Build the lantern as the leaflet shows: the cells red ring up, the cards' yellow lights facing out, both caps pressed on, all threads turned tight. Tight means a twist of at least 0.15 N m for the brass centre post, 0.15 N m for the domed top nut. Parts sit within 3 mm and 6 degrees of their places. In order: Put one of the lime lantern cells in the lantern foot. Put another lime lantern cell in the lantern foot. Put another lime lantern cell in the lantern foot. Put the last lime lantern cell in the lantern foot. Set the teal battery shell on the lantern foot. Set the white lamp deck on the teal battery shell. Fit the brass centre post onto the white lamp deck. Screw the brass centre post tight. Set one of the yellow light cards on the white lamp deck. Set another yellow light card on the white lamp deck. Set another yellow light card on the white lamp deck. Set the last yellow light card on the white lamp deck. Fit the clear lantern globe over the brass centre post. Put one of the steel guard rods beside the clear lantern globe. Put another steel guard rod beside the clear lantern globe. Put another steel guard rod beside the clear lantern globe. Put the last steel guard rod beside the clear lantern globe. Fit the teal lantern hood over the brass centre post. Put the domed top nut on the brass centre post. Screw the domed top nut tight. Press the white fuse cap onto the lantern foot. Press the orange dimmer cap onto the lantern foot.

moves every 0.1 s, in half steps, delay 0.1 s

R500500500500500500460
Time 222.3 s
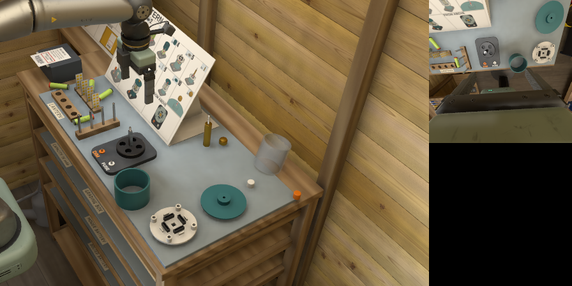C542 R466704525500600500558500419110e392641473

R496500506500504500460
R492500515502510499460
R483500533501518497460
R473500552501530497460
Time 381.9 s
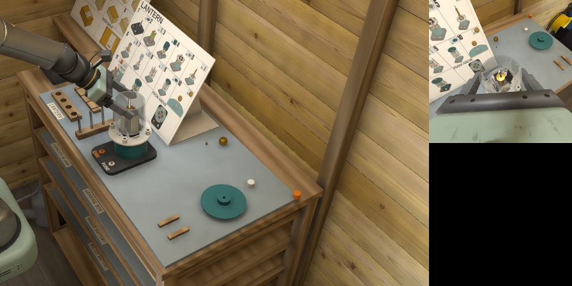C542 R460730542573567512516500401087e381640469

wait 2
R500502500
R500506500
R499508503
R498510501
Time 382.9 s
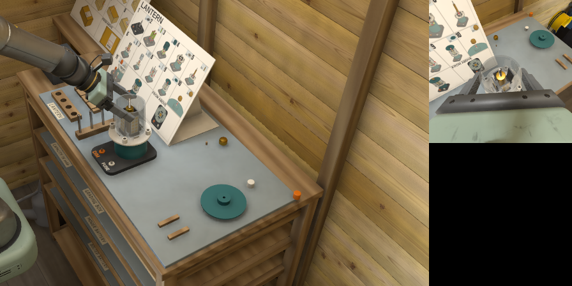C542 R461733542573567512516500401087e383640471

R500508500
R500510500
R500508500
hold
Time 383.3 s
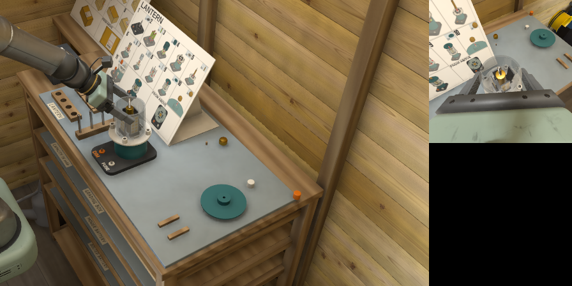C542 R461735542573567512516500401087e384640472

hold
R500500500500500500500
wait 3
R500500500500500500511
hold
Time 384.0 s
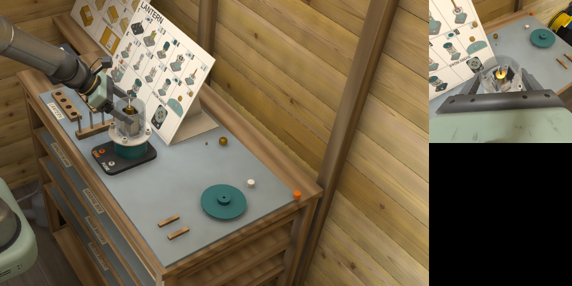C542 R461735542574567511516499401087e384640472

hold
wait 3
R500496500
R500484500
R492466497
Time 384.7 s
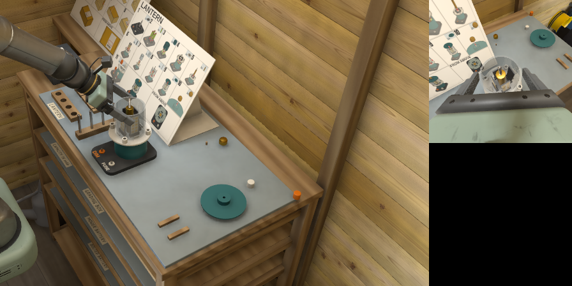C542 R461734542574567511516499401098e384640472

R472442494
R457432495501502502460
R457448500504504507460
R466472508508510512460
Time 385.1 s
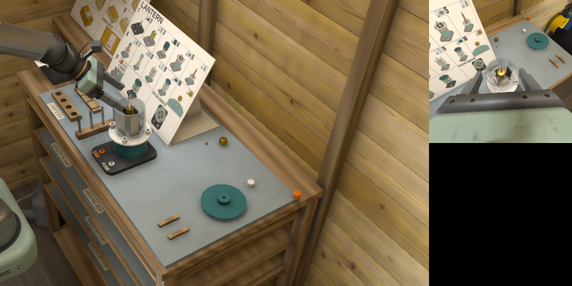C542 R454722541573567511515501401068e376639464

R481490519516520519461
R491500530522528525500
R492506538523534531500
R490506541525538535500
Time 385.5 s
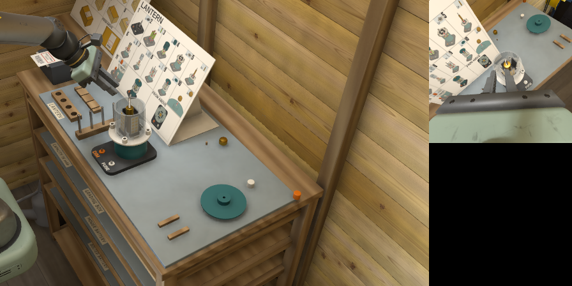C542 R450720546563577509496515401018e376639464

R490504541523542536500
R492504540520544535500
R490504541517544534500
R489504539515544533500
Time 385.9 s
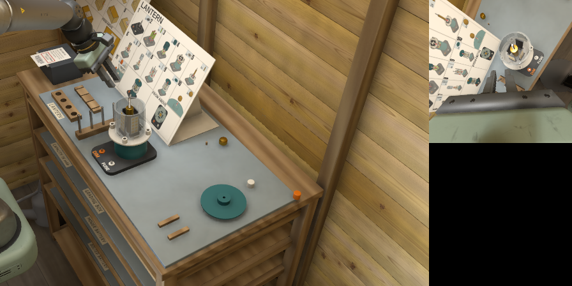C542 R447721555543590506459525412018e385640473

R489504539512546532500
R490508541509548531500
R491520543508548532500
R492540540505546531500
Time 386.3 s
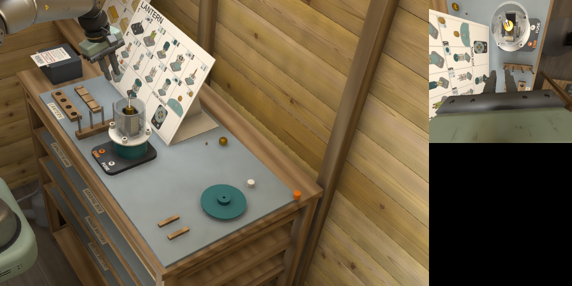C542 R445722565521598502425517436018e394643482

R491566536502542526500
R490586528499534521500
R491592518500524513500
R496582509501514506500
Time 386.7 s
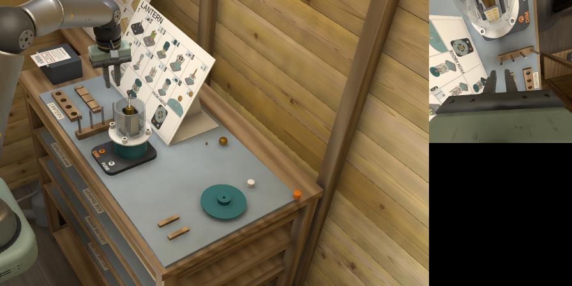C542 R443738572502600500408502461018e405648493

R497556504
R498530501501500502500
R500512500
hold
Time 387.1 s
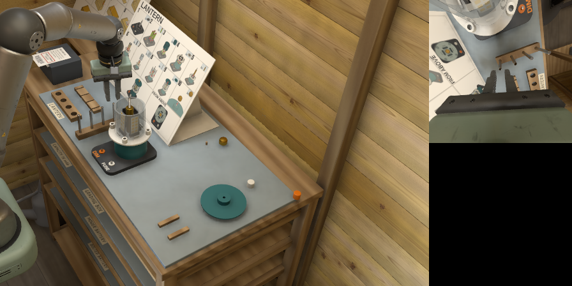C542 R442749573500600500406500465018e409651498

hold
R500500500
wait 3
R502502499
R502514499
R500526500
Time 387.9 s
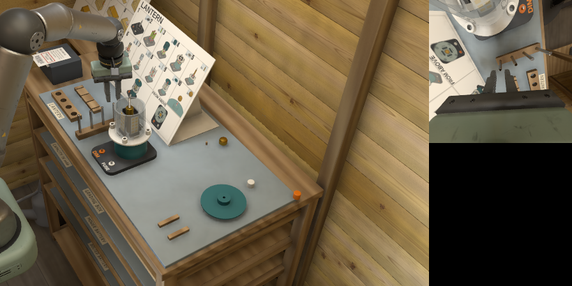C542 R443750573500600500406500465018e409651498

R498530501
R499526498
R502516499
R500506500500500500482
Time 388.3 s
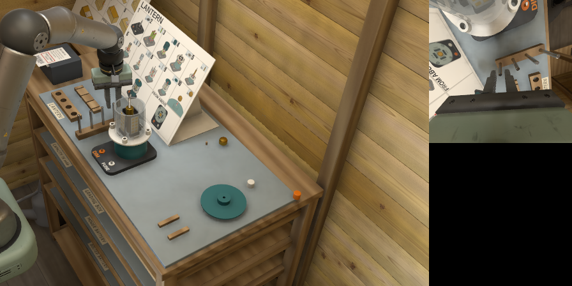C542 R442756572500600500406500465018e410653500

R500502500
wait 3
R500500500
R500498500
R500490500
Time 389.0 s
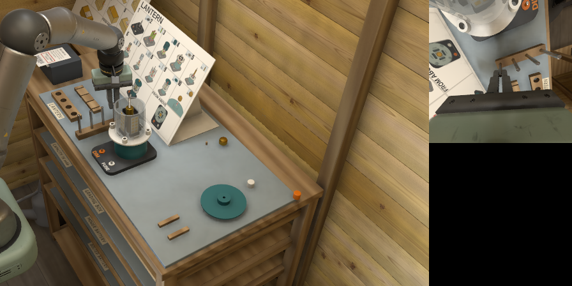C542 R443756572500600500406500465006e410653500

R500478500
R500456500
R500436500
R506422495500504500500
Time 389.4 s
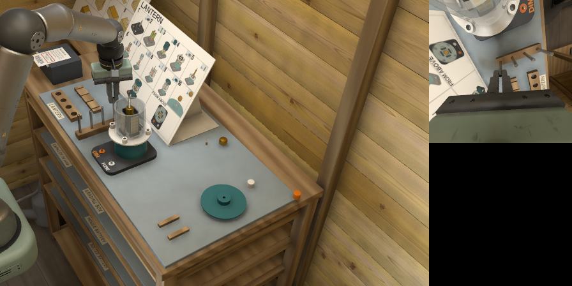C542 R443749572500600500406500465006e409652498

R514414488500512500500
R527418477498522501500
R539430466498530501500
R548450457500538500500
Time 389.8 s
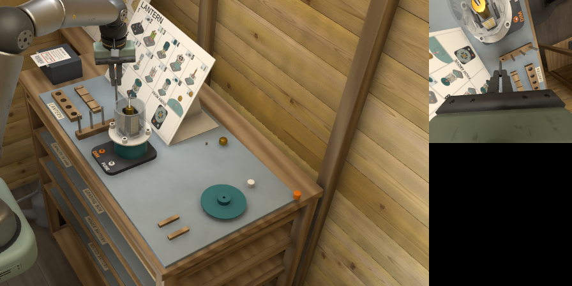C542 R447731569500600500403500476006e405648493

R552470453500542500500
R550488456500538500500e509496482
R543500462499534498500e511498486
R531510473499524498500
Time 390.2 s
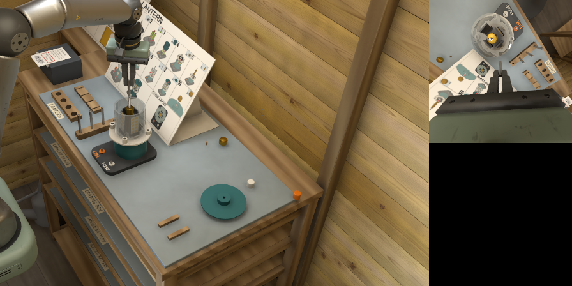C542 R458725559500600500400500506006e405647488

R517518485500514500500
R508520494
R504516498500502500500
R500512500
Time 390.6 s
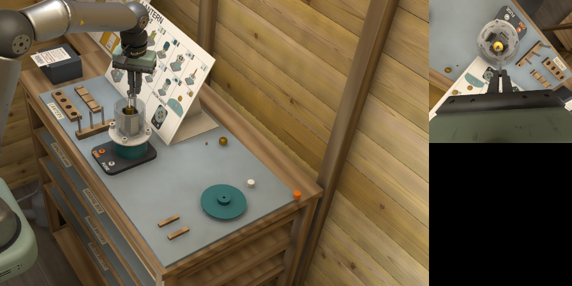C542 R461728556500600500401500516006e406647487

hold
R498502501
hold
R500502500
hold
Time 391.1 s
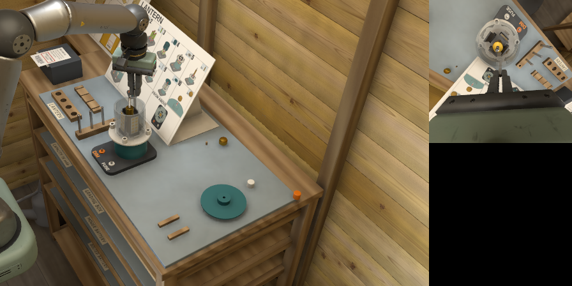C542 R461730556500600500401500516006e407647488

hold
hold
R500502500
R500506500
R500508500
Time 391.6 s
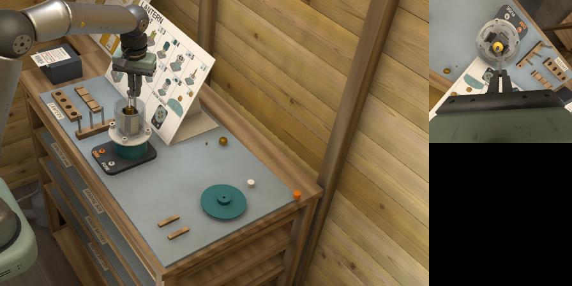C542 R461730556500600500401500516006e407647488

R500508500
R500508500
R501510502
R501510502
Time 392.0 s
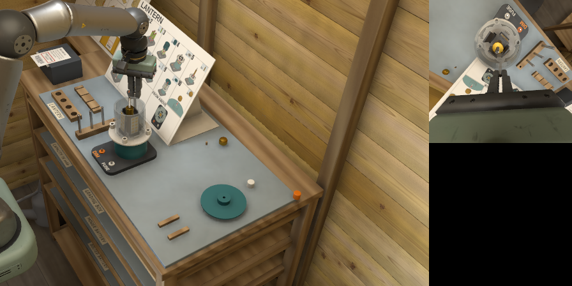C542 R461732556500600500401500516006e407647488

R500508500
R500508500
R500510500
R500508500
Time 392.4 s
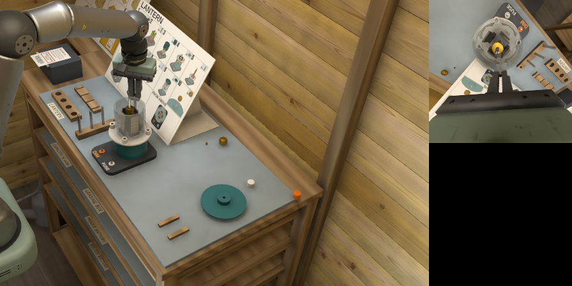C542 R461734556500600500401500516006e407647488

hold
hold
R500502500500500500510
hold
R500502500
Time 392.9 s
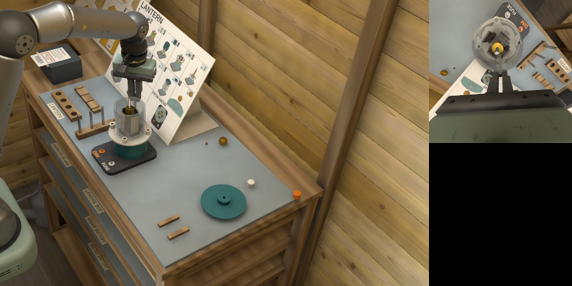C542 R461735556500600500401500516016e408648489

hold
hold
R500498500
R500490500
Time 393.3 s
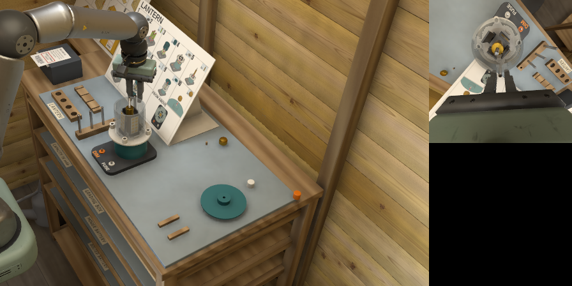C542 R461735556500600500401500516016e408648489

R500478500
R500468500
R500466500
R498474501
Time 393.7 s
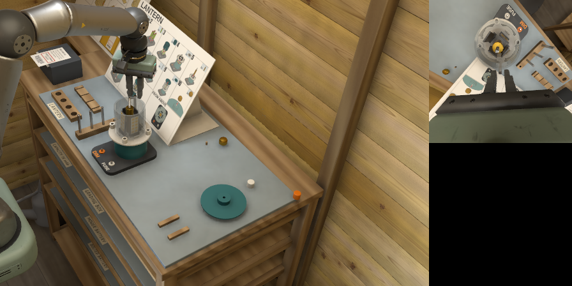C542 R461731556500600500401500516016e407647488

R493488504500502500500
R484498508498506501500
R472502512498508501500
R463502515500510500500
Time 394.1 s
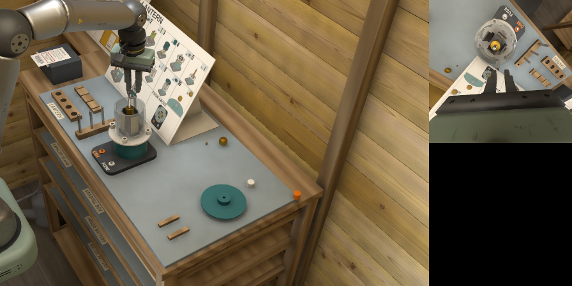C542 R460727557500600500402500518016e405647488

R457500518500512500500
R456498518500512500500
R455500521500514500500
R454506519500514500500
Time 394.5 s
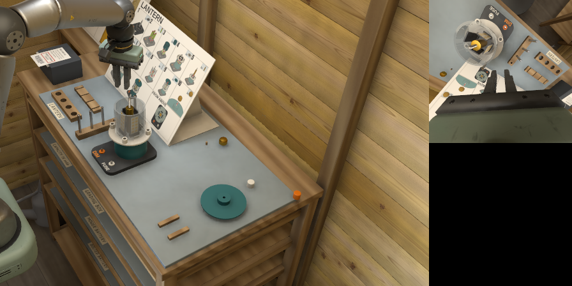C542 R451727560500600500404500527016e402646488

R454516519500512500500
R458532519500512500500e480500517
R464552517500512500500e467504533
R470564516500508500500e467508537
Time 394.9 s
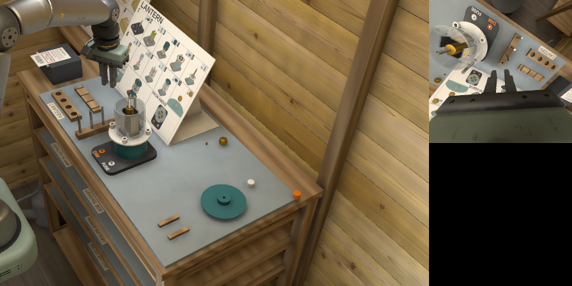C542 R441731565500600500407500536016e398645490

R480568508500504500500e480510535
R490562503500504500500e492508529
R496544502
R500524500
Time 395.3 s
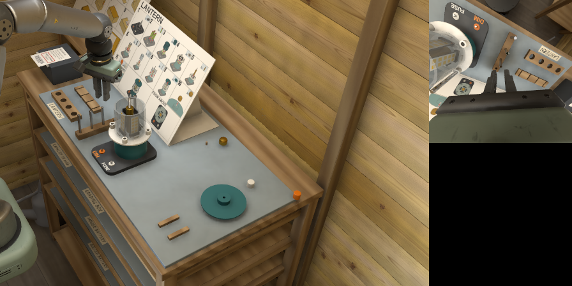C542 R436746567500600499409500541016e394647498

R500512500
R500504500
hold
hold
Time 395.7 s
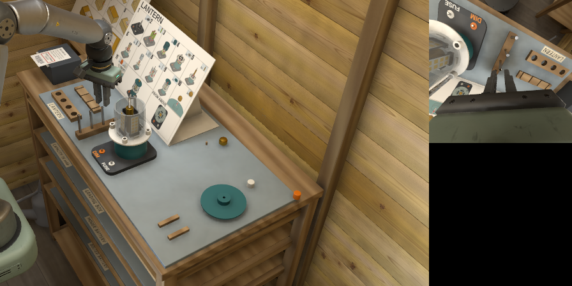C542 R436749567500600499409500541016e394648499

hold
R500500500500492500500
R500500500500484500500
R500500500500470500500
R500500500500456500500
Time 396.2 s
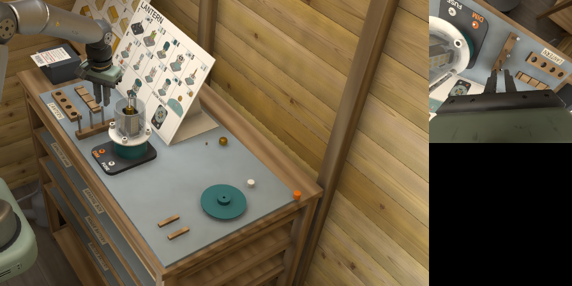C542 R436749567500600499407500536016e394648499

R500500500500446500500
R500500500500438500500
R500500500500436500500
R500500500501436502500
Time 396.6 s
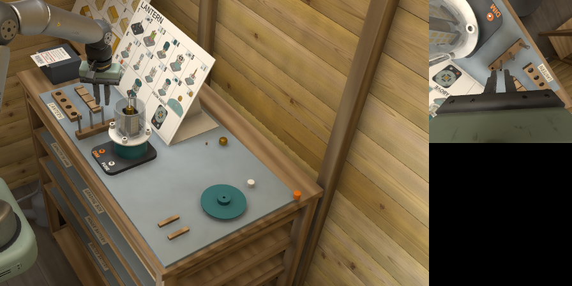C542 R436749567500600499400500496016e396648498

R500500500501436502500
R500500500500436500500
R500500500500436500500
R500500500500434500500
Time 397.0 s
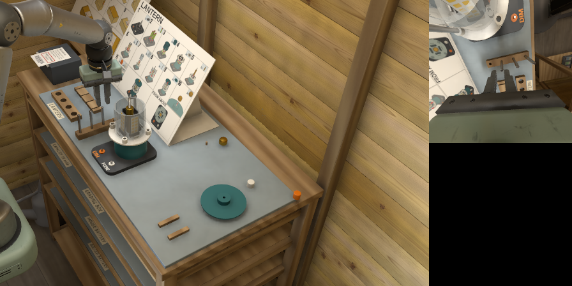C542 R436749567500600500414500448016e397648497

R502500499500434500500
R500500500500436500500
R500500500500436500500
R500500500500436500500
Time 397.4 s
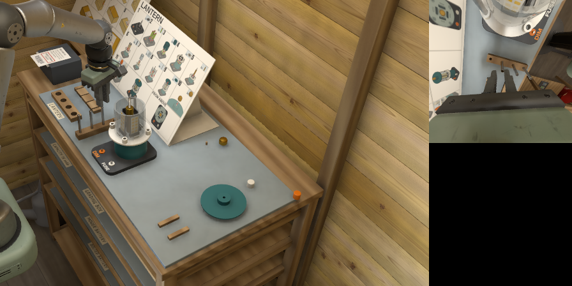C542 R436749567500600500450500413016e399648496

R500500500500436500500
R500500500500436500500
R500500500500436500500
R500500500500436500500
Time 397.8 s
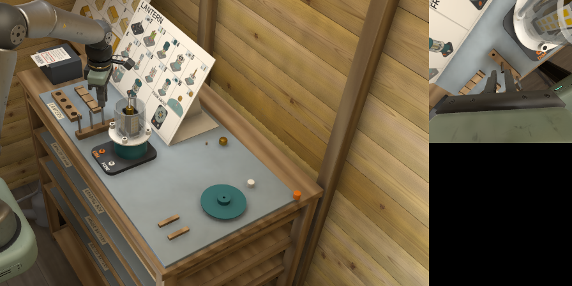C542 R436749567500600500498500400016e401648495

R500500500500434500500
R500500500500436500500
R500500500500436500500
R500500500500436500500
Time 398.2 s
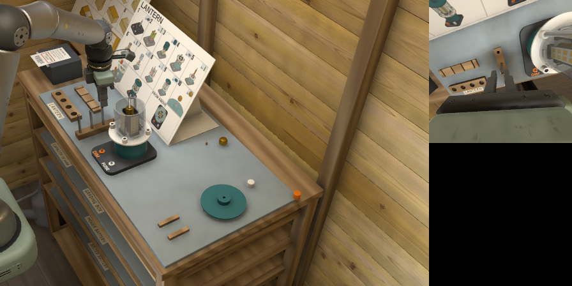C542 R436749567500600500546500411016e402648494

R500500500500436500500
R500500500500436500500
R500500500500436500500
R500500500500434500500
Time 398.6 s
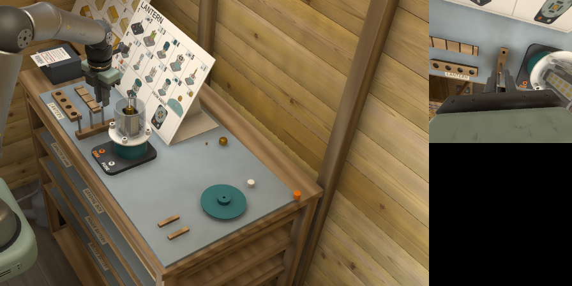C542 R436749567500600500583500444016e404648493

R500500500500436500500
R500500500500436500500
R500500500500436500500
R500500500499436498500
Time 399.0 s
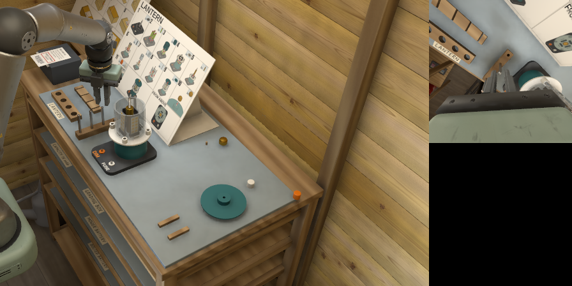C542 R436749567500600500600500492016e406648492

R500500500499434498500
R500500500500436500500
R502500499500436500500
R500500500500436500500
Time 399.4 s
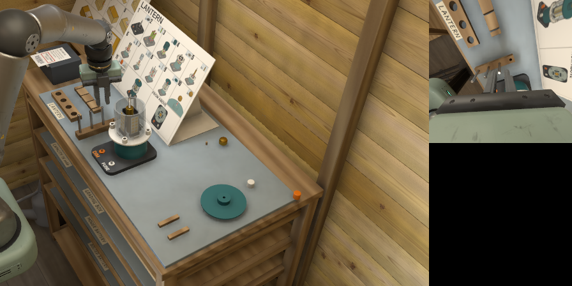C542 R436749567500600500591500541016e408649491

R500502500500436500500
R500500500500436500500
R500500500500436500500
R500500500500436500500e520506492
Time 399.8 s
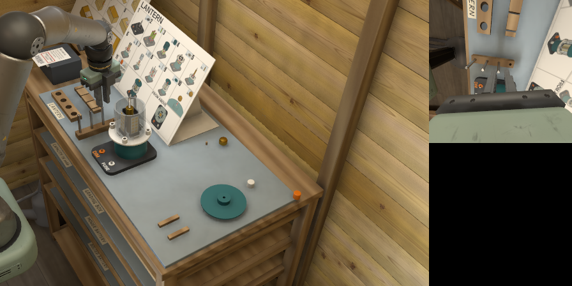C542 R436749567500600500561500580016e411649490

R500500500500436500500
R500500500500436500500
R500500500500434500500
R500500500500434500500
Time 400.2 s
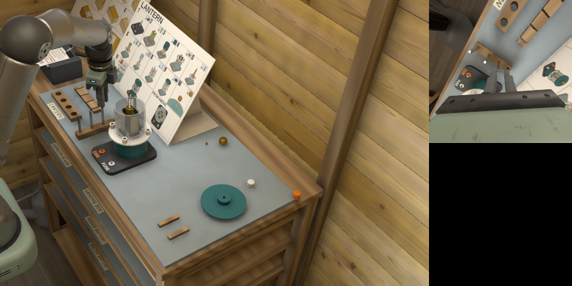C542 R436749567500600500515500599016e415650488

R500500500500436500500
R500500500500436500500
R502500499500436500500
R500500500500436500500
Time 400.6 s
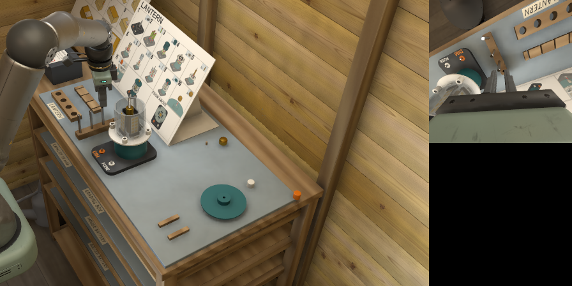C542 R436749567500600500465500594016e419651487

R500500500500436500500
R500500500500438500500
R500500500500444500500
R500500500500450500500
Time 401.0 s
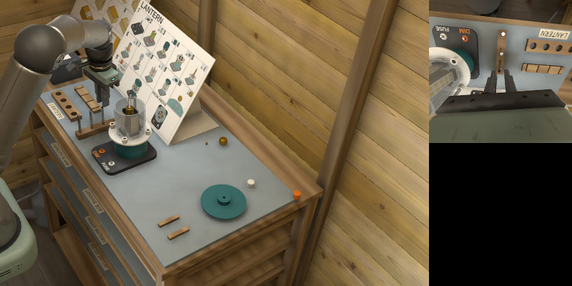C542 R436749567500600500425500566016e423653485

R500500500500464500500
R499502498500480500500
R499514498500492500500
R500526500
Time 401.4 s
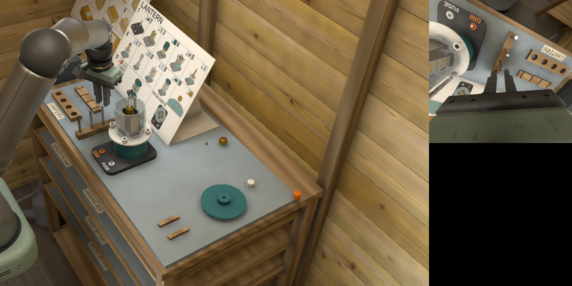C542 R436749567500600500409500542016e425654484

R500530500
R500528500
R500518500
R501508502500500500484
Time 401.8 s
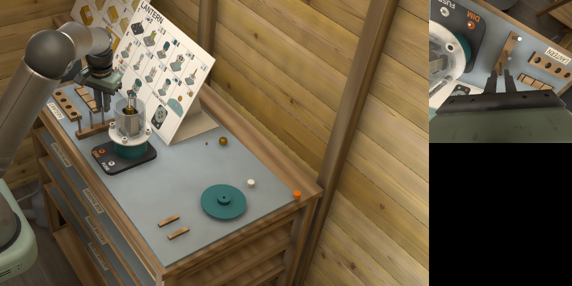C542 R436755567500600500409500541016e428656486

R500502500
hold
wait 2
R500498500
R500496500
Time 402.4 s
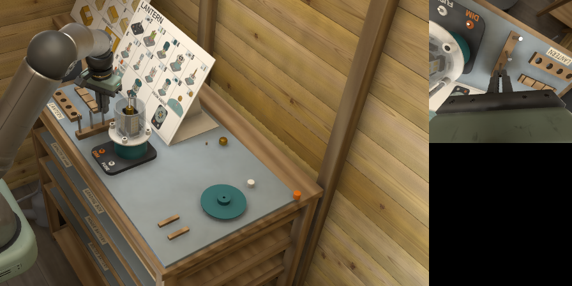C542 R436756567500600500409500541006e428656486

R500486500
R500474500
R500448500
R502422499
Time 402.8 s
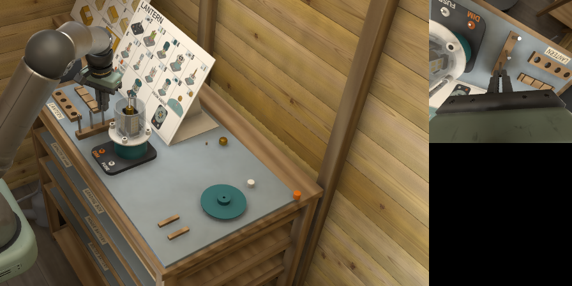C542 R436753567500600500409500541006e427655485

R506402495498506501500
R514392488498512501500
R529388478500524500500
R543388469500534500500
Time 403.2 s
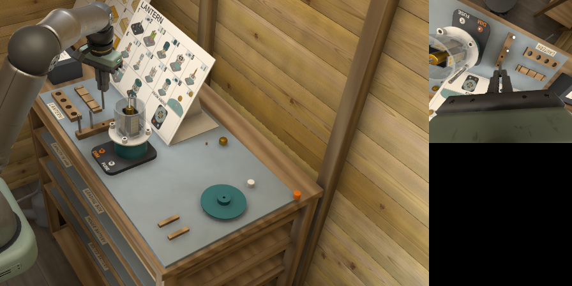C542 R437732566500600500411500545006e420650480

R558398459500544500500
R567416452500552500500
R571440450500556500500
R571464450498556501500
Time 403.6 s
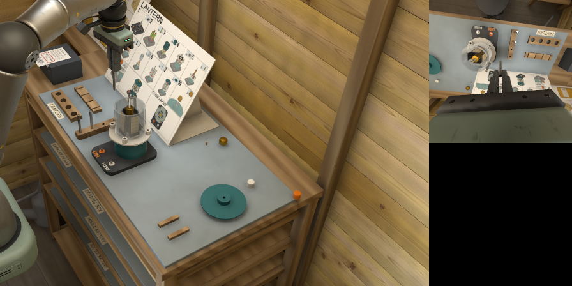C542 R449710557500600501430500572006e412646474

R569484451498556501500
R567498452500554500500
R561502457499548498500
R550500465499538498500
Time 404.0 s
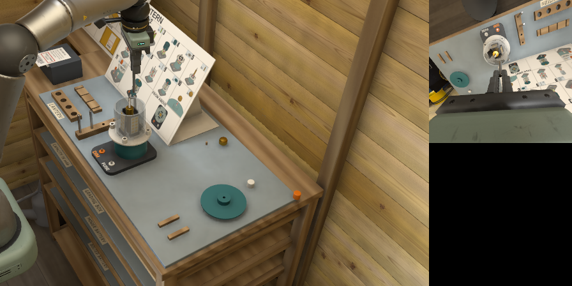C542 R465705546499600500467499594006e413646472

R528500481500522500500
R508500494
hold
hold
